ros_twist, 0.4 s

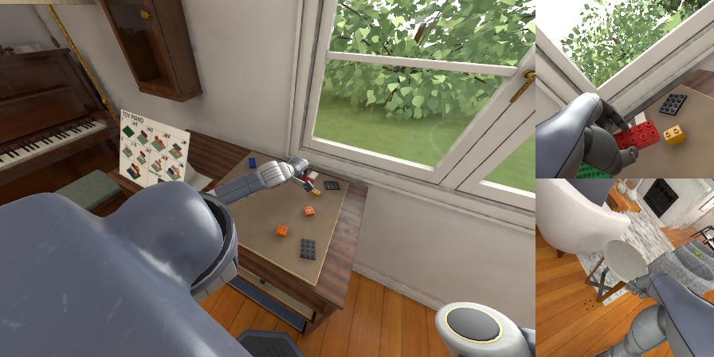R 365 -417 1015, 2 -1 -100, -65 -76 -1, 96, tips 15 -12 123, 21 106 124, 4 106 125, -13 107 122, -28 104 102. L 545 368 874, 41 4 -91, -88 -21 -41, 14, tips 15 -26 124, 15 -66 125, 6 -45 63, -10 -42 56, -22 -42 51. Base. Head 48 43. Camera 88 63 1370, 49 55 -68, 75 -67 0

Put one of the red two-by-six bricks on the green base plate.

right_twist: {linear: {x: 0.000, y: -0.001, z: -0.001}, angular: {x: 0.00, y: 0.00, z: 0.00}}
right_gripper: {position: 0.096}
right_thumb: {thumb_x: 0.000, thumb_y: 0.000, thumb_z: 0.000}
right_index: {index_x: 0.000, index_y: 0.000, index_z: 0.000}
right_middle: {middle_x: 0.000, middle_y: 0.000, middle_z: 0.000}
right_ring: {ring_x: 0.000, ring_y: 0.000, ring_z: 0.000}
right_little: {little_x: 0.000, little_y: 0.000, little_z: 0.000}
left_twist: {linear: {x: -0.006, y: 0.128, z: -0.006}, angular: {x: -0.49, y: -0.21, z: 1.17}}
left_gripper: {position: 0.001}
left_thumb: {thumb_x: 0.000, thumb_y: 0.000, thumb_z: 0.000}
left_index: {index_x: 0.000, index_y: 0.000, index_z: 0.000}
left_middle: {middle_x: 0.000, middle_y: 0.000, middle_z: 0.000}
left_ring: {ring_x: 0.000, ring_y: 0.000, ring_z: 0.000}
left_little: {little_x: 0.000, little_y: 0.000, little_z: 0.000}
cmd_vel: {linear: {x: 0.000, y: 0.000}, angular: {z: 0.000}}
head: {pan: 0.00, tilt: 0.00}
